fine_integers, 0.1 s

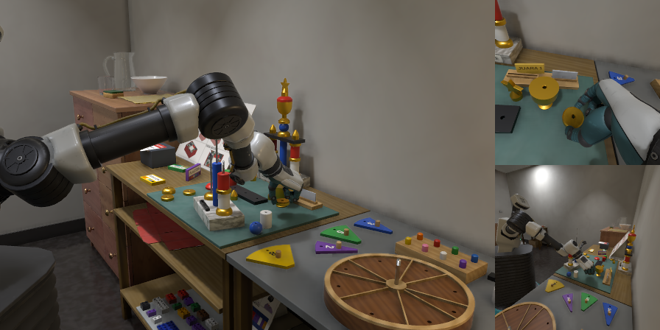R 608 -594 778, 35 13 -93, 35 -94 0, 21, tips 15 21 124, 15 70 126, 7 44 72, -10 40 63, -21 39 57. Base. Camera -594 -624 1210, 96 11 -27, 11 -99 0
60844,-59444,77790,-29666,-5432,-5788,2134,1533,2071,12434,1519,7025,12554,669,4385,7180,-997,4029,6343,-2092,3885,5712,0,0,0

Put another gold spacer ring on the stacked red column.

59916,-57106,82612,-29748,-5231,-5839,704,1530,2755,12296,1562,6341,12411,669,4385,6877,-1001,4034,6136,-2023,3980,5506,-13,1,-3
